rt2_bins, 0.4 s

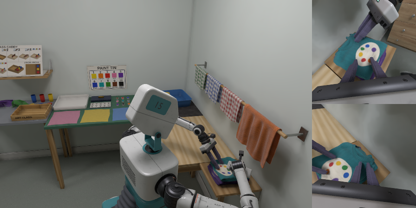R 610 -163 68, 63 31 -71, 44 -90 0, 18. L 545 -49 68, 24 -62 -74, -93 -36 -1, 49. Base. Camera -370 -770 1024, 46 77 -44, 87 -50 2

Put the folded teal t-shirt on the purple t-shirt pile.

0 138 122 128 128 128 128 219 128 128 128 128 128 128 157 128 128 128
